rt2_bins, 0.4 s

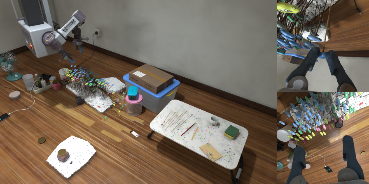R 312 -5 492, 0 0 -100, 0 -100 0, 72. L 335 274 247, 46 -53 -72, 73 68 -4, 13. Base. Camera -386 -1649 1306, 52 61 -60, 77 -64 2

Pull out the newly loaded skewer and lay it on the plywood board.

0 128 128 128 128 128 128 0 130 135 197 128 128 128 224 128 128 128
